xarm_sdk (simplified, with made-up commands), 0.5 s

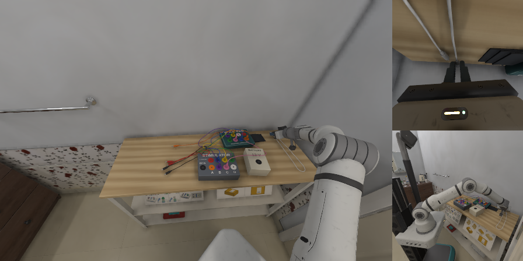R 806 305 31, 40 58 -71, -87 49 -8, 11. Base. Head 46 43. Camera -19 210 663, 51 53 -68, 72 -69 0
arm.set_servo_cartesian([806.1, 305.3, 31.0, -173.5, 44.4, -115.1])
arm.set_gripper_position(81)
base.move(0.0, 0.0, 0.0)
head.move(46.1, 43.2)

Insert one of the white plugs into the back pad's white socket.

arm.set_servo_cartesian([802.7, 309.3, 100.2, -154.3, 37.6, -86.5])
arm.set_gripper_position(3)
